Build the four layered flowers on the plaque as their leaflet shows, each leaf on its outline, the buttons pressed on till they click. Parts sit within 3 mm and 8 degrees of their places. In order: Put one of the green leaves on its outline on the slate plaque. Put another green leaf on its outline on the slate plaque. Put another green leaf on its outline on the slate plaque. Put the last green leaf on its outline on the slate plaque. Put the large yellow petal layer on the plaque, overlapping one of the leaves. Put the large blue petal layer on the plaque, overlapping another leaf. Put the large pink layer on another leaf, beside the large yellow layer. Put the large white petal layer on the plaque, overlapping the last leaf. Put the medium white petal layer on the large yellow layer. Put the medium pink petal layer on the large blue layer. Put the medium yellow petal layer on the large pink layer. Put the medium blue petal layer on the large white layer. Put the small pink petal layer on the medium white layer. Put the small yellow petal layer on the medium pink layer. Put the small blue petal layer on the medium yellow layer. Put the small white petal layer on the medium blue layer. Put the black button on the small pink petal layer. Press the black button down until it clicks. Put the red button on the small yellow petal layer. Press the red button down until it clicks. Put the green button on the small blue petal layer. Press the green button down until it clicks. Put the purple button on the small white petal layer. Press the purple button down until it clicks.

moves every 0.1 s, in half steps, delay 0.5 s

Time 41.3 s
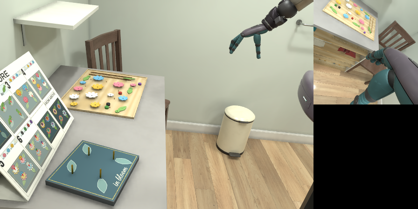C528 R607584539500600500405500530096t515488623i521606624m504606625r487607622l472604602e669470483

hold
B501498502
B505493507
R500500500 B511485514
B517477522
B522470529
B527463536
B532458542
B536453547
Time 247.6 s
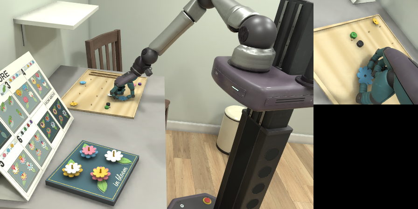C528 R477651530500600500404500471021t516522607i517571608m506544574r490540566l479539559e558531547

Rt500506498i501492498m500500497r500500497l501501498
Rt500507498m500500497l500500498
Rt500508498i501491497m500500497r500500497l500500498
Rm500500497r500500497l500500498
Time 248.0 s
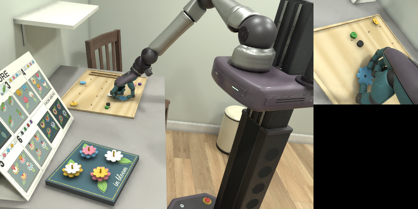C528 R477651530500600500404500471021t517521606i517571607m506544571r490540563l479539557e558531547

hold
Rm500500497r500501497l500501498
hold
R500498497
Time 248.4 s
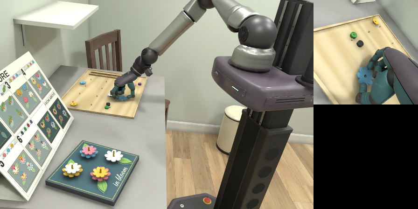C528 R477651530500600500404500471020t517522607i517570608m506544568r491540561l479540555e558531547

R500486497m500501498r499501499l500501499
R502472493
R503460470
R504456442499502498500r500501499l500500499
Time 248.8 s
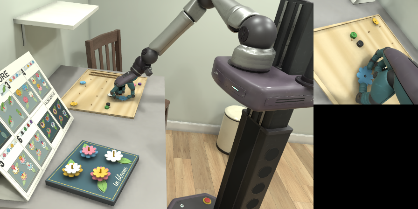C528 R477651530500600500404500471020t517522607i517570608m506544565r491541557l479541553e558531547

R503464405499504498500
R505474378500506500500
R507480360500506500500
R509482353500506500500e435466457
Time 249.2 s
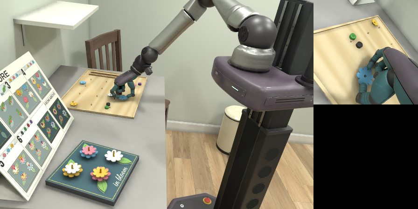C528 R477648529500600500404500471021t517522607i517570608m506545563r490542557l478542552e558528546

R508482351500506500500e428472452
R508480351502508499500e427476447
R509480350502508499500e421478439
R509478350500508500500
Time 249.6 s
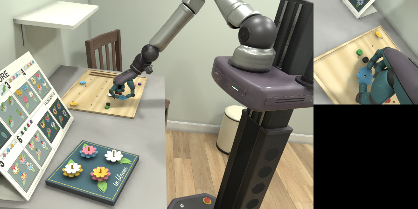C528 R477643509501600500403500474021t517522607i517570608m506545563r490542556l478541551e552520542

R509476350500508500500
R509472353500506500500
R509470353500506500500e420482410
R509472353500506500500e422488406
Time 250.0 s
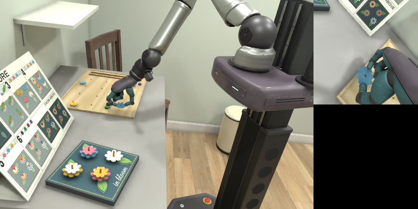C528 R478640489501600500403501477021t517522607i517570608m506545563r490542556l478541551e540516534

R508480351500508500500e422500404
R508486351500508500500e422512396
R509494350e425522394
R509500353500506500500e429528390
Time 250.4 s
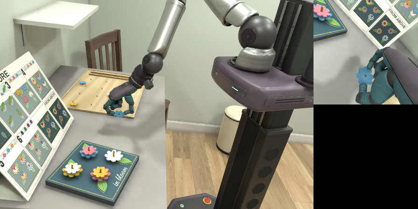C528 R479636466501600500402501481021t517522607i517570608m506545563r490542556l478541551e528513521

R509508366500506500500e437534397
R507512384e449536406
R509516416500504500500e462534431
R506516445
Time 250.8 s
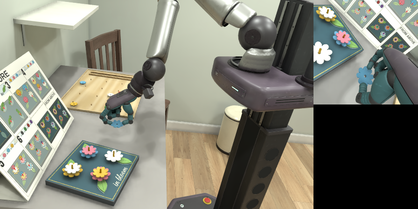C528 R480634440501600500401501485021t517522607i517570608m506545563r490542556l478541551e515514506

R504512472
R500508487
hold
hold
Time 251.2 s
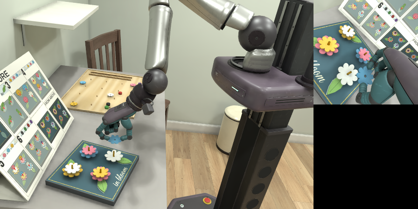C528 R481636423501600500401501488021t517522607i517570608m506545563r490542556l478541551e507519491

hold
hold
hold
hold
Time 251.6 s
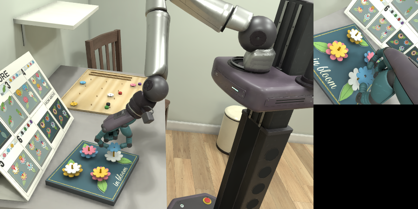C528 R481637420501600500401501488021t517522607i517570608m506545563r490542556l478541551e505522488

R502498503
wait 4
R501500502497500500500
R500504503495500496500
R500508503492500496500
R500510503494500495500
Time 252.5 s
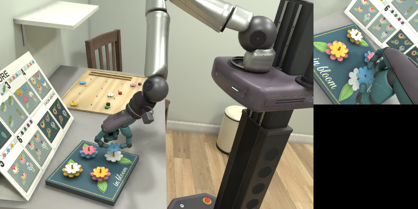C528 R481637420501600500401501488021t517522607i517570608m506545563r490542556l478541551e505522488

R501512502
R501514502
R501514502
R503514500
R503514500
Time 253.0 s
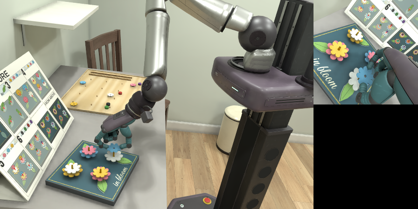C528 R481639420503600496401503488021t517522607i517570608m506545563r490542556l478541551e505523490

R503514500
R501514502
R501514502
R501512502t500504499i501496499
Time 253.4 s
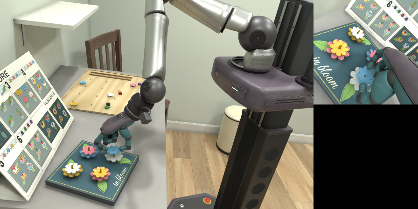C528 R481641420504600496401503488021t517522607i517570608m506545563r490542556l478541551e505525490

Rt500499500i500499500
Rt500498500i500502500
Rt498495501i499504500
Rt498495500i499507500m500499503r500499502l500499501
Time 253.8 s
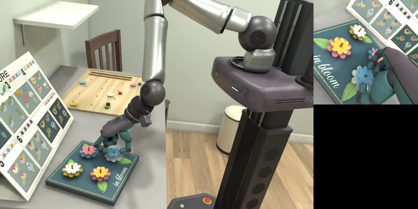C528 R481643421504600496401503488021t517522607i517570608m506545563r490542556l478541551e504527490

Rt499497500m500500506r500497503l501497503
Rt501499499m500500506r500498506l501498505
Rm500500506r500499504
Rm500499505r500500503
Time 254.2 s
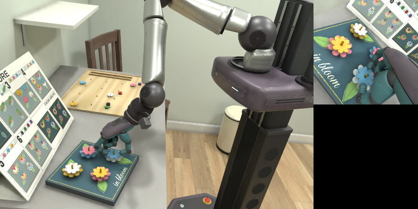C528 R481644421504600496401503488024t516520607i517572608m506545563r490542556l478541551e504528490

Rm500499504r500500502l500501503
Rm500500503r500500502l500500504
Rr500500502l500500503
Rr500500502
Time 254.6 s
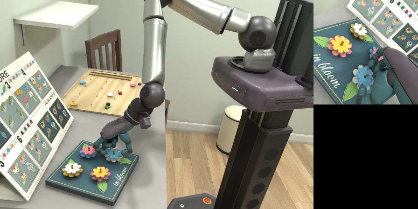C528 R481644421504600496401503488029t516516607i516577608m506544570r490540561l479539555e504528490

Rr500500502
Rr500500502
R503492500
R503478500e505484504
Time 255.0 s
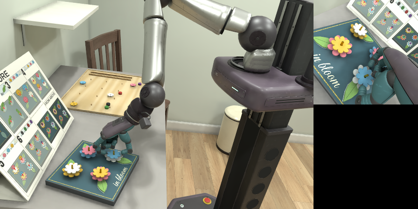C528 R481644421504600496401503488029t516516607i516577608m506544574r490540564l478539559e504528490

R501460512501502502500t500505500i500495500e512468513
R503446533501506502500
R504446568501510502500t500504500i500498500
R506456604500516500500t500502499i500498499m500500499r500500499e547446572
R506472631500520500500t500501500i500499500m500499500r500501500e555458589
R508486647500524500500t500499499i500497499m500500499e561468597
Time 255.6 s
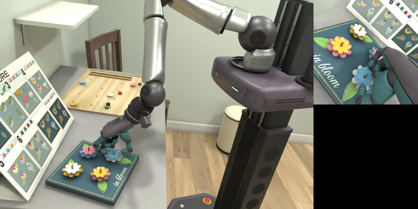C528 R481642421504600496401503488028t516517607i516576608m506544574r490540566l478539559e505526490

R509498654501524502500t500503499i501494498m500500497r500501498l501500498e564478597
R509506654501526502500t501500500i500501500m500500501r500499500l501500500e566488593
R509512654501526502500i499502501m500500501r500499501e566494588
R509514654503528500500t500499501m500500502e570494585
